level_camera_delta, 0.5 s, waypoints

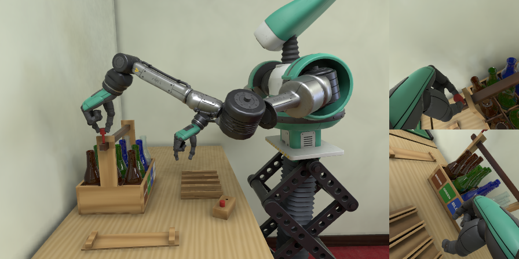R -48 329 984, -14 99 0, -85 -12 -51, 30, tips 15 14 125, 15 75 125, 6 44 74, -10 40 66, -22 39 60. L -284 161 757, 0 98 21, 100 0 1, 5, tips 15 -31 124, 16 -58 126, 6 -45 63, -10 -42 56, -22 -42 51. Base. Camera 1238, 0 21 98, 100 1 0

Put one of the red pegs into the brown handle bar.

R563514400490490482490t500508500i500495500m501500500r500500499l500500500 L500524500497500500495t501487496i502513496m500500500r500500500l501501501 B500500500
